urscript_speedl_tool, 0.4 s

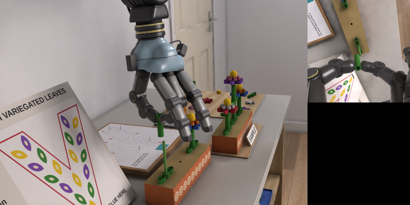R -4 262 723, 5 100 -4, 68 -6 -73, 8, tips 0 -19 158, 30 100 174, 0 13 160, -30 100 173. Camera 442, -2 29 96, 100 7 0

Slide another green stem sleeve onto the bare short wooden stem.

speedl(in_tool([-0.003, 0.017, 0.010, 0.00, 0.00, 0.00]), a=5)
rq_move(255)
set_thumb([0.000, 0.000, 0.000])
set_index([0.000, 0.000, 0.000])
set_middle([0.000, 0.000, 0.000])
set_ring([0.000, 0.000, 0.000])
